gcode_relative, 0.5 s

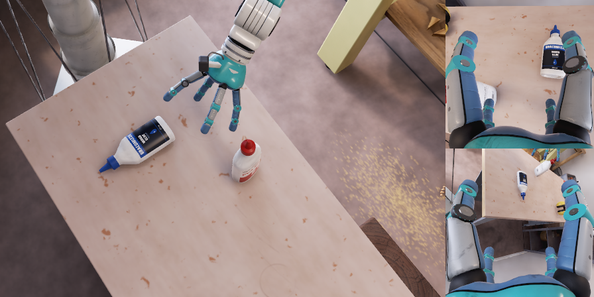R 430 -103 316, -9 82 -56, 98 16 8, 126, tips 0 -73 123, 72 0 123, 0 72 123, -72 0 123. L 392 443 156, 68 -39 -62, -10 -89 45, 126, tips 0 73 123, 73 0 123, 0 -72 123, -73 0 123. Camera 860 554 1209, -35 -5 -93, -16 99 1

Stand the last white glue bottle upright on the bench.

T1 G91 G1 X0.0 Y0.1 Z0.0
T2 G91 G1 X9.8 Y-71.5 Z-27.2 A13.6 B12.7 C0.4 S126.1
